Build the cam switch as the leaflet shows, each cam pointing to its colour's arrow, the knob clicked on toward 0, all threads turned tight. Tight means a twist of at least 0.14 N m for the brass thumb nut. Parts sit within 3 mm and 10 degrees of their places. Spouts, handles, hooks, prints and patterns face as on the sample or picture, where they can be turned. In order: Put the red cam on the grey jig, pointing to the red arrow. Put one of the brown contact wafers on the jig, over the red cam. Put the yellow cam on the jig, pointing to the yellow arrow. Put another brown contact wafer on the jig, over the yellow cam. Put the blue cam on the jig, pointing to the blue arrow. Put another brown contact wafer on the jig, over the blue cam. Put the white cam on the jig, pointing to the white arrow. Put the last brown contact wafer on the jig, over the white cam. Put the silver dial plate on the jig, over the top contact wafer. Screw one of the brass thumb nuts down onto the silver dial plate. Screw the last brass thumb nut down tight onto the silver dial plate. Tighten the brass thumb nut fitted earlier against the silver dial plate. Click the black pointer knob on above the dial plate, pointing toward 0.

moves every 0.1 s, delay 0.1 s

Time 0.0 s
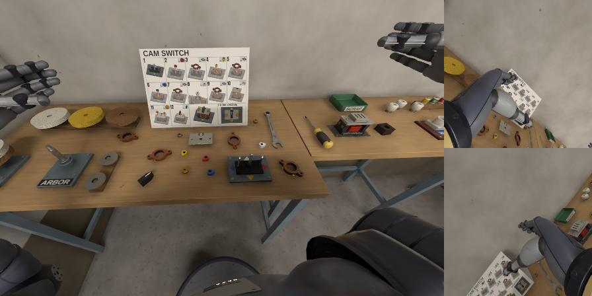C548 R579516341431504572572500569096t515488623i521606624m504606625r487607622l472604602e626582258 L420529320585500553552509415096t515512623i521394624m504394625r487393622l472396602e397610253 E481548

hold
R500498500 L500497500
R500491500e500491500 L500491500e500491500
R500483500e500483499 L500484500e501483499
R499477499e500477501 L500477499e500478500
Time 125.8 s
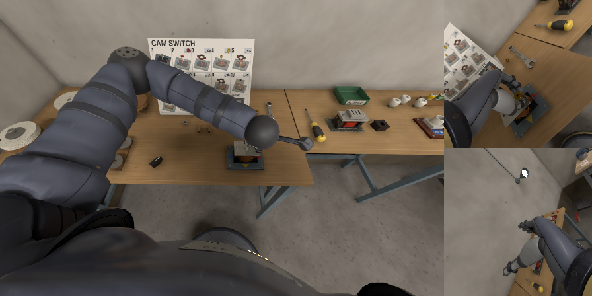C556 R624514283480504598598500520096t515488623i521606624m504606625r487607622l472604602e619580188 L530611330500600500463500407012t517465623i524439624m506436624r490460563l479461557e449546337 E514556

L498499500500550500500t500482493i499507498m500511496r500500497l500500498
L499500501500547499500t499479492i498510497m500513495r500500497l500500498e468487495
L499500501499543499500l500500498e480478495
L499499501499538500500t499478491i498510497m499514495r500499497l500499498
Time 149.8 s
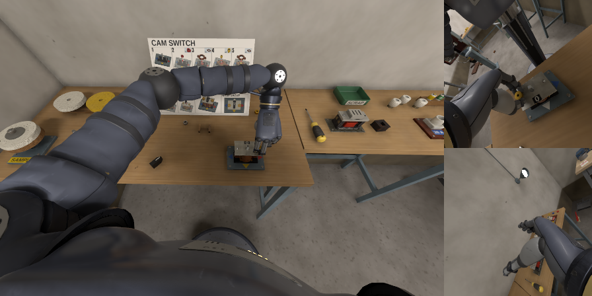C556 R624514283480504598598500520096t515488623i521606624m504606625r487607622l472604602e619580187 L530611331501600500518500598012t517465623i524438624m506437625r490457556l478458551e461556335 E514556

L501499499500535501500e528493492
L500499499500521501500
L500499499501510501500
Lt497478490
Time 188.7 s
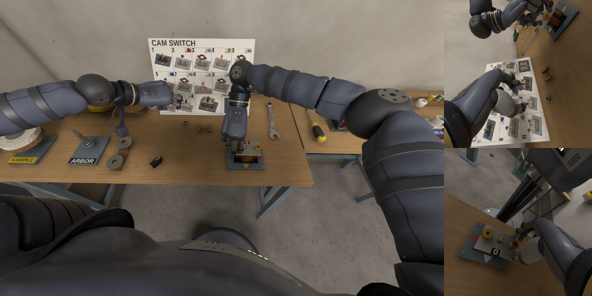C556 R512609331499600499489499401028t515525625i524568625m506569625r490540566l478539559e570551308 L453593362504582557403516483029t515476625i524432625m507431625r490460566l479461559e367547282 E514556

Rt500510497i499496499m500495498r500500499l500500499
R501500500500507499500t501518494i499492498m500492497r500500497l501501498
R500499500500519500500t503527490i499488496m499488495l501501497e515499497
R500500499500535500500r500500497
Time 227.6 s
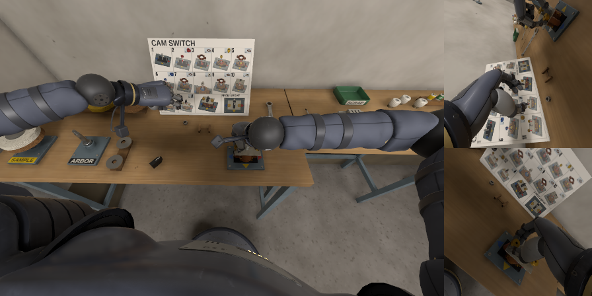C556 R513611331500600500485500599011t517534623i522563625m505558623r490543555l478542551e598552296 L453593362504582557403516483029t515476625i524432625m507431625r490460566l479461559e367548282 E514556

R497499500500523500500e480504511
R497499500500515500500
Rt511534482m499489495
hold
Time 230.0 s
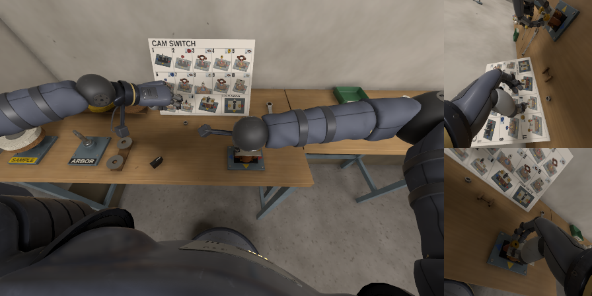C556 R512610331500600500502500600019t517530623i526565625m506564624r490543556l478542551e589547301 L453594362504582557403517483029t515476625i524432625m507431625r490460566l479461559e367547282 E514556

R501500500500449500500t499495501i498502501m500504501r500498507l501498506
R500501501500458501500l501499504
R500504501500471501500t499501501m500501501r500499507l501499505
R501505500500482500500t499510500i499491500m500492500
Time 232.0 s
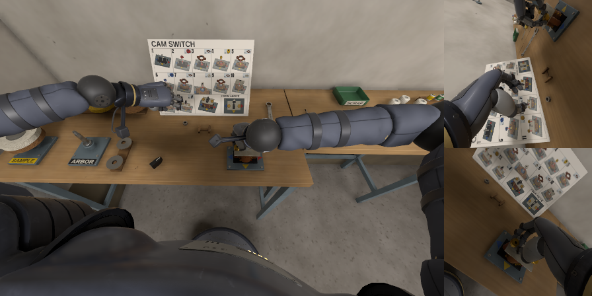C556 R513612331500600500487500599002t506541620i526562625m505554621r490542556l478541551e596548298 L453594362504582557403516483029t515476625i524432625m507431625r490460566l479461559e366547282 E514556

R496497499500497500500t506510497i497492498m500498499r500501500
R496495499500492500500t499500500i501500500m499500500r500499500
R496494499500483500500t500499500i501501500m500501500
R496495499500472500500t500498499i501502499m500502499r500499500
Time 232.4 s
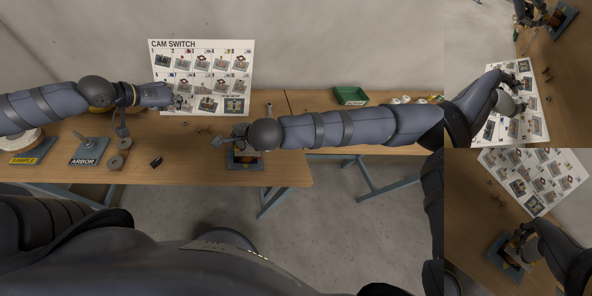C556 R513611331500600500479500598006t505539621i526564625m505556622r490542556l478542551e597548297 L453594362504582557403516483029t515476625i524432625m507431625r490460566l479461559e367547282 E514556

R497498499500470500500t501498499i500503499m500503499
R497502499500475500500t505492502i499504500m501507502r500499504l500499504e511494492
R498504499500483500500t510493504i497497501m502507504r500499510l501498508
R498502499500490500500m502506503
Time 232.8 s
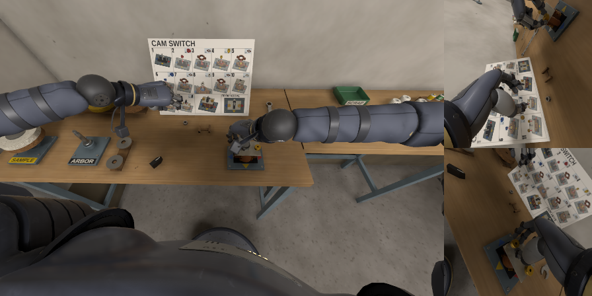C556 R512610331500600500444500583017t508532622i526567625m505562623r490541559l478541554e603544293 L453593362504582557403516483029t515476625i524432625m507431625r490460566l479461559e367547282 E514556

R500500500500495500500t506517496i498492498m500493498r500500503l501499503
Rt505533487i498487495m499484493r500500497l500500498
R502500500t506541479i497483493m499480491r500500497 L501500500
Rt506542476i497481492m499479490r500500497l501500497
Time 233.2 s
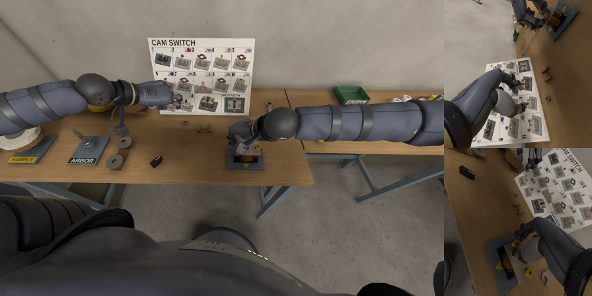C556 R512610331500600500438500579012t515534623i524561624m505562624r490540563l479539557e604544293 L453593362504582557403516483029t515476625i524432625m507431625r490460566l479461559e367547282 E514556

R500500501500505500500t506542475i497480491m500478489r500500497l501501498
R500500502500513500500l501501498
R499500502500523500500t505540476i495479491m505486492r500501497l500500498e488503509
R498499502500531500500t505537478i494481491l500500498
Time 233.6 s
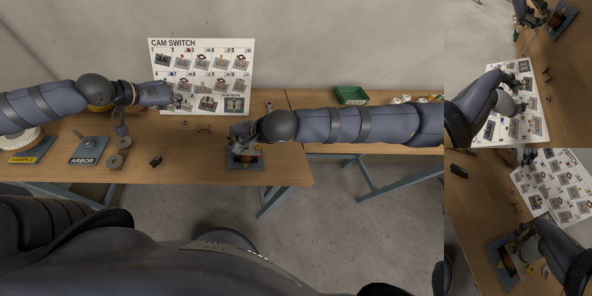C556 R512611331500600500449500586006t515537623i527561624m501557623r490540560l479540554e603545293 L453593363504582557403516483029t515476625i524432625m507431625r490460566l479461559e366547282 E514556

R498500502500531500500t505535481i494482492m503486493r500501497l500500498
R497500501500526500500t505533483i495482492m500486493l500501498
R498499501501517500500t507531485i495484494m500487494r500501498
Rt509529486i495485494l500501499 L499500500
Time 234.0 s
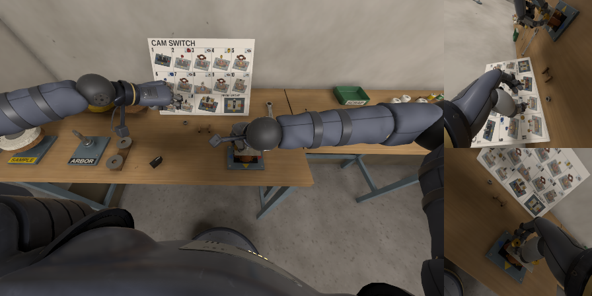C556 R512611331500600500487500599009t510536623i526561624m505561624r490541557l479541552e596547298 L453593363504582557403516483029t515476625i524432625m507431625r490460566l479461559e367547282 E514556

R499500501500502500500t510528487i496487494r499501499l500501499
Rt511527488m500487494r499501499
Rt511528487
R499500501500504500500t511529486i496486494m500486493r500501500
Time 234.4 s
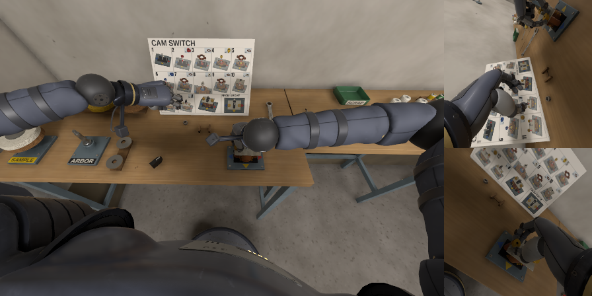C556 R512611331500600500490500599010t510536623i525561624m505561624r490543556l478542551e594548299 L453593363504582557403516483029t515476625i524432625m507431625r490460566l479461559e367547282 E514556

R499500501500511500500t512531485i495484494m500485493
R499500501500515500500t512533483i495483493m500484492
R499500501500516500500t513534482i496482493m500484492e485500508
R498500500500516500500 Le500500500
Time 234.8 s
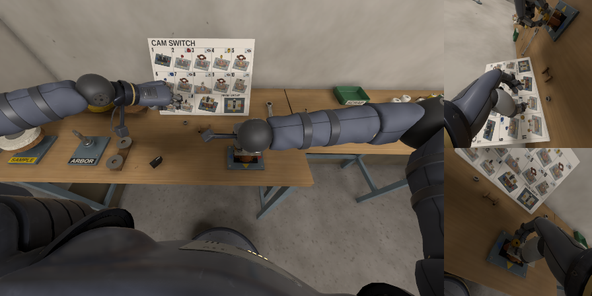C556 R512611331500600500502500600010t510536623i523562624m506561624r490543556l478542551e592549300 L453593363504582557403516483029t515476625i524432625m507431625r490460566l479461559e367547282 E514556

R498499500500516500500t514534482i497481492
R498500500500512500500t515534482
R498500500500506500500
Rt517533483
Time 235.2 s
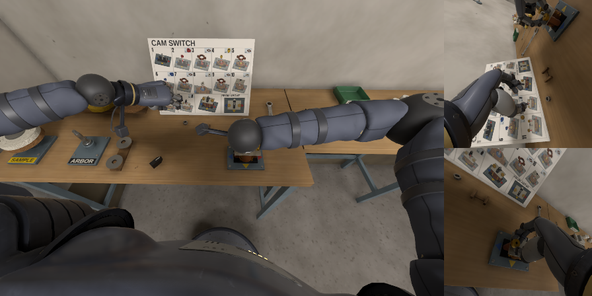C556 R512611331500600500523500597009t508537622i524562624m507560623r490543556l478542551e586549303 L453593362504582557403516483029t515476625i524432625m507431625r490460566l479461559e367547282 E514556

hold
R496499500t516531485i497482493m499489495
Rt508516494i499491497m499496498
R495500500t499500500i501500500m500501500
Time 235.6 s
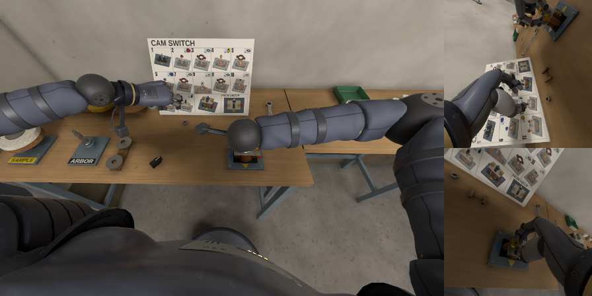C556 R512611331500600500524500597008t510536623i523563624m507557623r490543556l478542551e586549303 L452593362504582557403516483029t515476625i524432625m507431625r490460566l479461559e366547282 E514556

Rt499499500i500501500m500502500
Rt500498500i500502500m501503500
Rt501497500i500503500m501503500
Rt503491500i500507500m500507501r500498502l500499502
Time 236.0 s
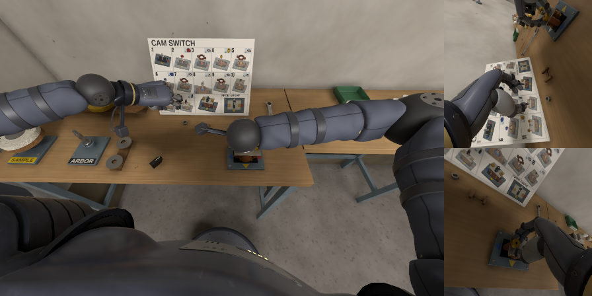C556 R512611331500600500524500597014t508534623i524565625m507561623r490543556l478542551e586549303 L453593362504582557403516483029t515476625i524432625m507431625r490460566l479461559e367547282 E514556

Rt506490501i500508501m500508502r500499504l500499503
Rt505494501m499508502r500497504l501498506
Rt503498501i500504500m499503501r500499506l501499504
Ri500503500m499500500r500500504l500500503
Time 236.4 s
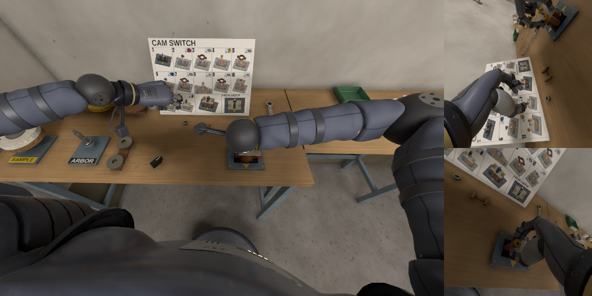C556 R512611331500600500524500597031t513525624i524572625m507569625r490541559l478540554e586549303 L453593362504582557403516483029t515476625i524432625m507431625r490460566l479461559e367547282 E514556

R502501501r500500504l500500502 L501500500
Rt501500500i500497500m500499500r500500503l501499503
R501499500500501500500t501500500i500496500
R500492500i500496500
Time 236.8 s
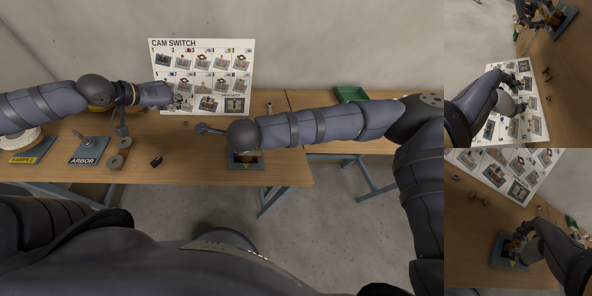C556 R512611331500600500524500597032t515524624i524573625m506569625r490540565l479539559e586549303 L453593362504582557403516483029t515476625i524432625m507431625r490460566l479461559e367547282 E514556

R500485500500499500500t501503500i499500500m500499500
R503483500500497500500t501512497i499497499m500495498r500500498l500500498
R508486499500494500500t500499500i500501500m501500500r500500501l500500501
R514491499500485500500t500505499i500497500m500498500r500500499l500500499
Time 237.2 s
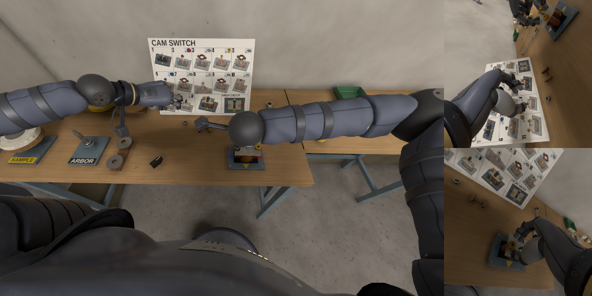C556 R513606331500600500523500597026t516528624i523570625m506567625r490540565l479539559e587547302 L453593362504582557403516483029t515476625i524432625m507431625r490460566l479461559e367547282 E514556

R520496500500476500500t499494502i501499501m500503502r500500501l500500501
R525498499500470500500m500502501
R527499499500468501500e548495464
R526501499500469501500e541494464
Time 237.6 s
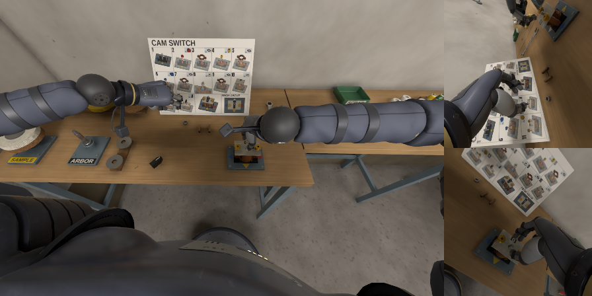C556 R520603331501600500491500600027t515526624i524569625m506568626r490540566l479539559e602545293 L453593362504582557403516483029t515476625i524432625m507431625r490460566l479461559e367547282 E514556

R522504500500472500500e532498469
R514510500500481500500 L499500500
R507515500500490500500
R502516500500495500500
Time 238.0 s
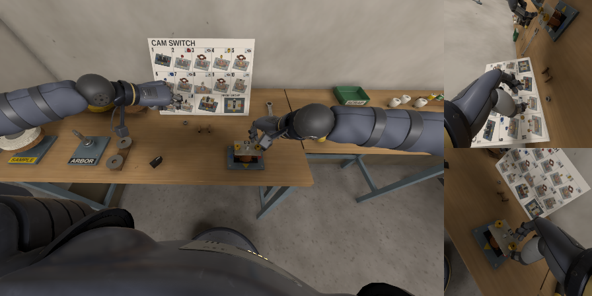C556 R530606330500600500452500588029t515525625i524568626m507569626r490540566l479539560e616544281 L453593362504582557403516483029t515476625i524432625m507431625r490460566l479461559e367547282 E514556

R501513500
hold
R500502500
hold
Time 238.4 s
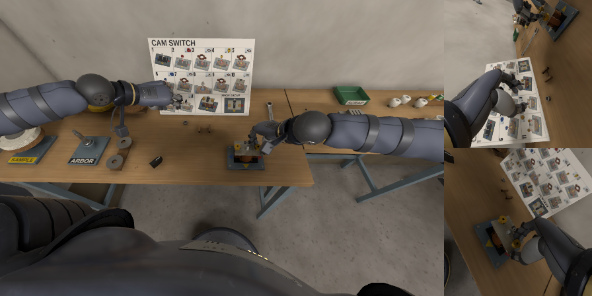C556 R530611330500600500450500587029t515525625i524568626m507569626r490540566l479539560e617547280 L453593362504582557403516483029t515476625i524432625m507431625r490460566l479461559e367547282 E514556

hold
Rt500503500i500499500m500499500
Rt500507500i500494500m500490500
Rm500489500
Rt501501500i500494500m500494500
Ri500494500m500500499
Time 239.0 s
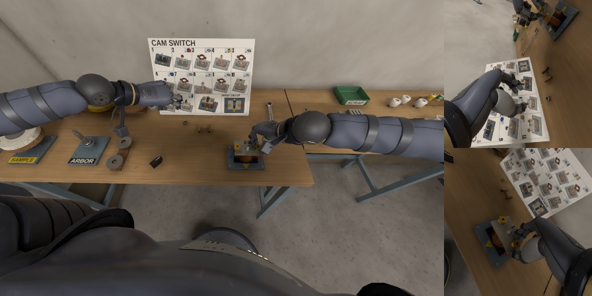C556 R530611331500600500450500587020t514528625i524564626m507563626r490540566l479539560e617547280 L453593362504582557403516483029t515476625i524432625m507431625r490460566l479461559e367547282 E514556

Rt502514496i499494498m499493497r500500499l500500499
Rt504531488i497487495m499485493r500500497l501500498
Rt505540480i496482491m499479489l501500497
Rt503531487i497485494m499484492r500500497
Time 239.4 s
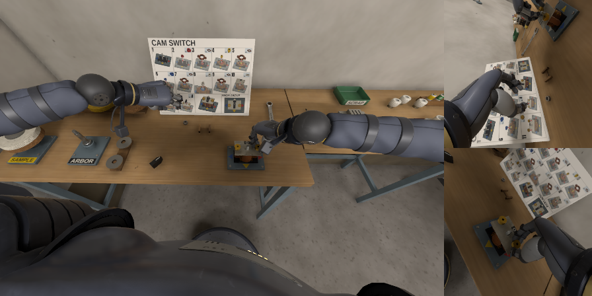C556 R530611330500600500450500587013t515532624i524561625m506561625r490540565l479539559e617547280 L453593362504582557403516483029t515476625i524432625m507431625r490460566l479461559e367547282 E514556

Rt503526490i498487495m500486494r500500497l501500497
Rt503527488i498486494m501485493r500500497
Rt503525490i499487495m501487494r500500497l500501498
Rt502524490i499488495r500500497l500500498
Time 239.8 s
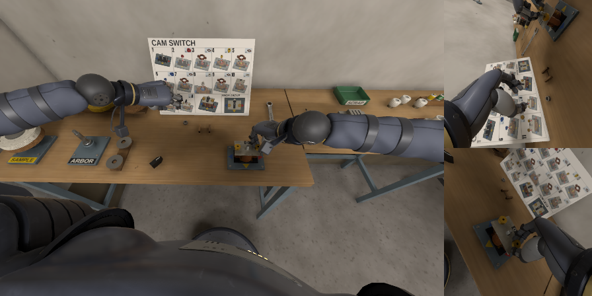C556 R530611330500600500450500587012t515533624i523561625m505560625r490540561l479539555e617547280 L453593362504582557403516483029t515476625i524432625m507431625r490460566l479461559e367547282 E514556

Rt502523491i498489496l500500498
Rt501522491m499488494r500501498l500501498
R500500499500505500500t501522492
R500500499500513500500
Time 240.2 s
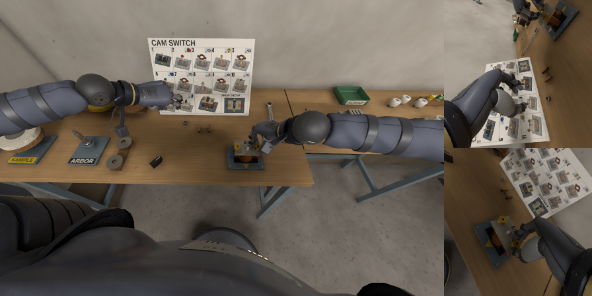C556 R530611330500600500451500587013t515533624i523561625m506561625r490541558l479540552e617547280 L453593362504582557403516483029t515476625i524432625m507431625r490460566l479461559e367547282 E514556

R500500499500521500500r499501499l500501499
R501500500500527500500e486505514
R501500500500528500500t505526490i498487496m500484493r500501499l500501499
R501500500500524500500t507530487i498486495m500482491r500501499
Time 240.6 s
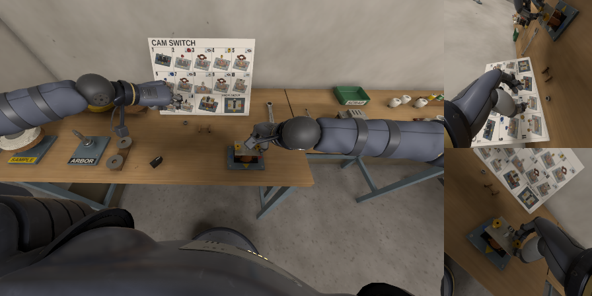C556 R530611330500600500482500598012t511533624i523560625m506562625r490542557l478541551e613549284 L453593362504582557403516483029t515476625i524432625m507431625r490460566l479461559e367547282 E514556

R501500499500515500500t509533485i498485494m499480490r500502499
Rt511532485i497487494
R501499500500502500500t512530487i497488495m500482491
R501499500t512528488m504485493
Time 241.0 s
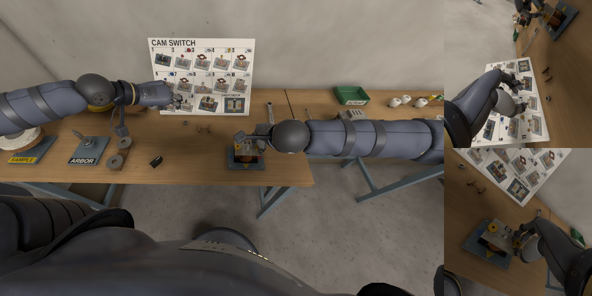C556 R530611330499600500500500600008t509535623i525560625m501559624r490543556l478542551e609551288 L453593362504582557403516483029t515476625i524432625m507431625r490460566l479461559e367547282 E514556

Rt511527488i496485494
Rt509526489i496487495m501486493
R499500500500504500500t508525490i496488496m499487494
R499500500500511500500t508524490
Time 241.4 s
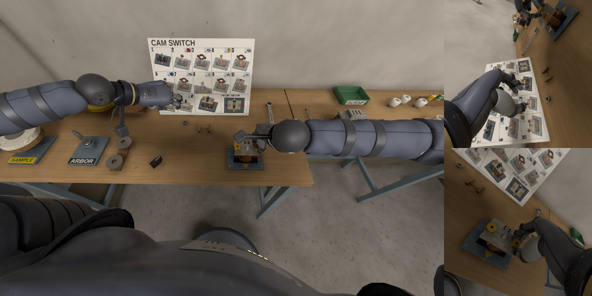C556 R530611330500600500501500600011t512534624i526561625m506560625r490543556l478542551e609551288 L453593362504582557403516483029t515476625i524432625m507431625r490460566l479461559e367547282 E514556

R499500500500516500500t508523491e487500511
R499500500500517499500t509522491i496487494m501488494
R499500500499517499500i496487495
R499500500499518500500
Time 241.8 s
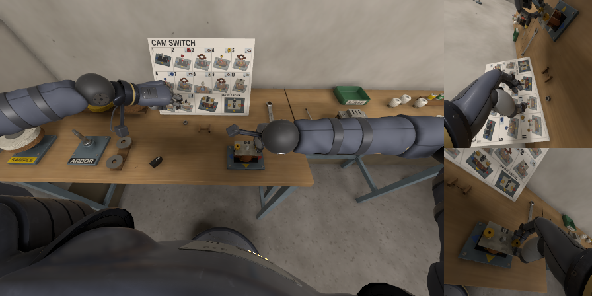C556 R530611330500600501520499598010t512534623i525561625m505560625r490543556l478542551e605552292 L453593362504582557403516483029t515476625i524432625m507431625r490460566l479461559e367547282 E514556

R499500500500513500500t510524491i496486495m500487494
R499500500500506500500t510526489i496485494m499486493
hold
hold
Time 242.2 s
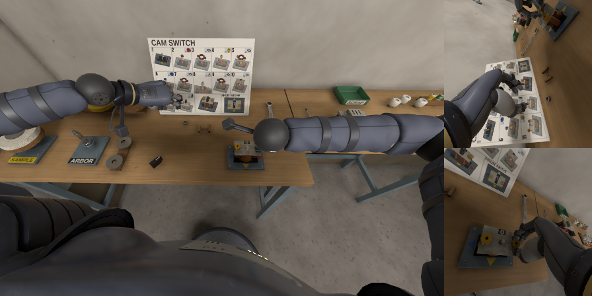C556 R530611330500600500538500593011t512534624i525561625m506559625r490543556l478542551e600553295 L453593362504582557403516483029t515476625i524432625m507431625r490460566l479461559e367547282 E514556

R498497500500495500500t508518493i497489496m501492496
R498494500500489500500t502505499i499497499m501498499
R499494500500476500500t500499500i500501500m500501500e520491486
R499495500500463500500t499498500i500502500m500502500e528488478
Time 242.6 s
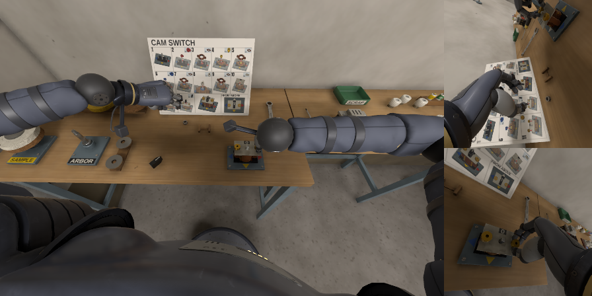C556 R530610330500600500527500596013t512532624i525562625m505560625r490543556l478542551e602553293 L453593362504582557403516483029t515476625i524432625m507431625r490460566l479461559e367547281 E514556

R499497499500457501500t499498500i500503500m500503500e531490473
R500500499500458501500t500496500i500504500m500504500
R501503500500467501500t501494500i500505500m501507500r500499502l500499501
R501504501500477500500t503505500i499495500m501501500r500497510l501497509
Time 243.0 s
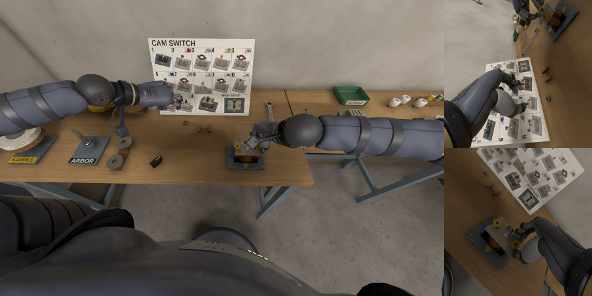C556 R530610330500600500467500595021t512529624i525566625m505564625r490543556l478542551e614549284 L453593362504582557403516483029t515476625i524432625m507431625r490460566l479461559e367547282 E514556

R500504500500486500500t503506500i499495500m501501500r500497510
R500502500500493500500i499494500m501500500
Rt501500500i500497500m501500500
R500500500500499500500t502518494i498491497m500491497r500500499l500501499
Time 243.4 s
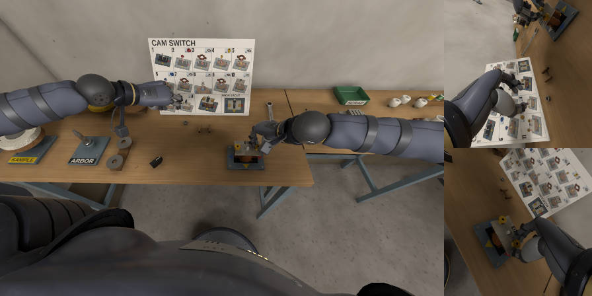C556 R530611331500600500450500587018t514531624i524562626m506567625r490540566l479539560e617548280 L453593362504582557403516483029t515476625i524432625m507431625r490460566l479461559e367547282 E514556

Rt504534484i497483493m499483493r500500497l500500497
R500500500500501500500t504531486m499486494l501500497
R500500500500508500500m499488495r500500497l501501497e498498503
R500500500500516500500t505532485i497483493m499487494r500500497l501501497
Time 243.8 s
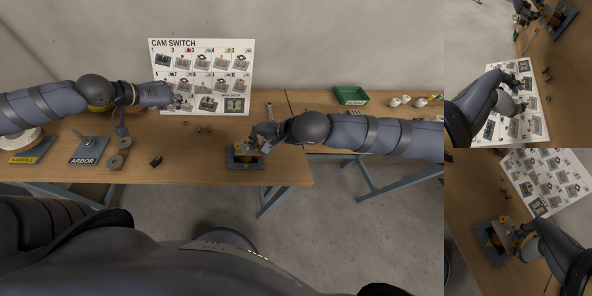C556 R530611330500600500452500588012t514534623i524561625m506562624r490540563l479539557e617548280 L453593362504582557403516483029t515476625i524432625m507431625r490460566l479461559e367547282 E514556

R500500501500522500500r500500497
R500500501500526500500t506530486i496485494r500500497l500500498
R500500500500528500500t508530486m500487494r500501497l500500498
R500500501500528500500t510532484i496484493m500486493l500500498
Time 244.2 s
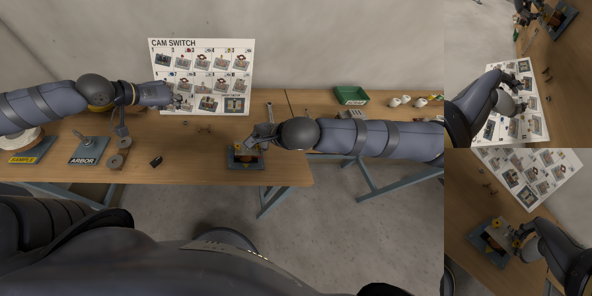C556 R530611330500600500484500599011t510535623i525560625m506563624r490540559l479540554e613550284 L453593363504582557403516483029t515476625i524432625m507431625r490460566l479461559e367547282 E514556

R501499501500524500500t512535482i496482492m499484492r500501498l500501498e483502515
R501499500500519499500t513536481m499483492
R501499501500512499500t515534482r499501499
R502499501t517533483r499501499l500501499
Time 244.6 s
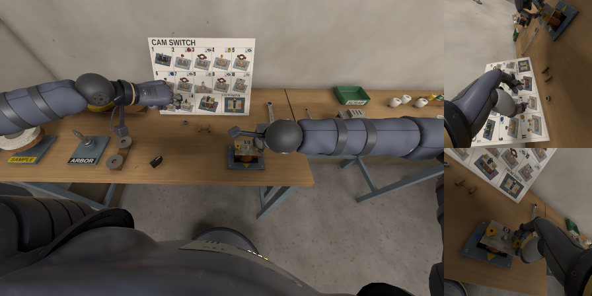C556 R530610330500600500515500599009t506536622i525558624m505563624r490541557l479541552e606552291 L453593362504582557403516483029t515476625i524432625m507431625r490460566l479461559e367547282 E514556

hold
Rt518532484i496485493m499484492r500501499
R502499500500502500500t517531485i496486494m499484493
R503500501500507500500m500485493
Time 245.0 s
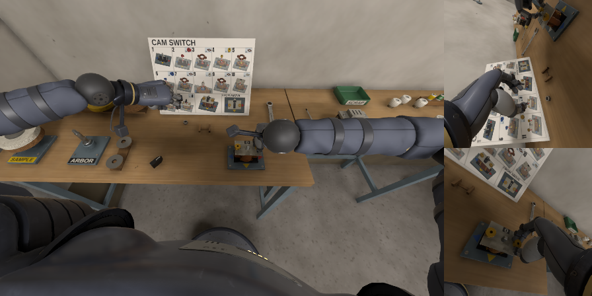C556 R530610330500600500518500598010t511535623i525558624m505564624r490542556l478542551e605552291 L453593362504582557403516483029t515476625i524432625m507431625r490460566l479461559e367547282 E514556

R503500501500514500500t512530485r500501500
R503500501499517499500
R503500501499518499500t512531485m499483492
R505500499499518499500t501528486i497485494m499478490
